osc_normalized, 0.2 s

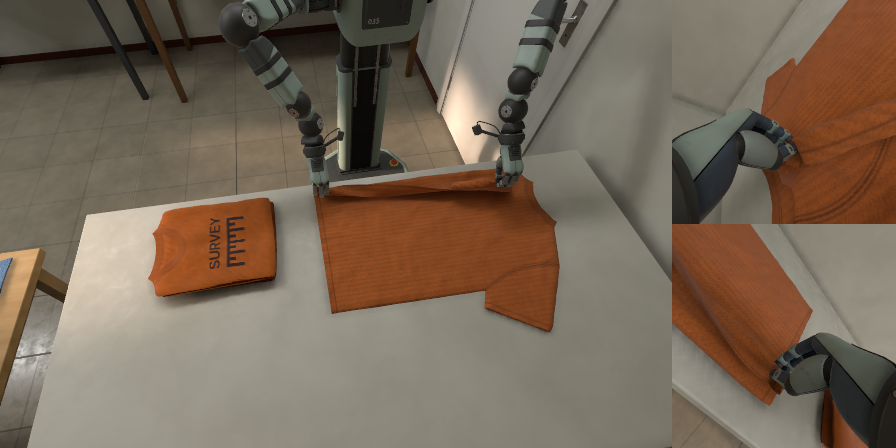R 481 -253 824, 2 1 -100, 100 -2 2, 0, tips 14 36 102, 18 48 105, 4 48 105, -11 43 102. L 581 246 874, -1 -1 -100, -100 0 1, 0, tips 14 -37 102, 18 -50 105, 4 -46 104, -10 -43 103. Base. Camera 1160 -323 1701, -53 8 -84, 18 98 -2

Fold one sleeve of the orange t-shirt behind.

[0.015, 0.000, -0.023, 0.000, 0.000, 0.000, 1.00, 0.000, 0.000, 0.000, 0.000, 0.000, 0.000, 0.000, 0.000, 0.000, 0.000, 0.000, 0.000, 0.098, 0.000, -0.109, 0.000, 0.000, 0.000, 1.00, 0.000, 0.000, 0.000, 0.000, 0.000, 0.000, 0.000, 0.000, 0.000, 0.000, 0.000, 0.000, 0.000, 0.000, 0.000]
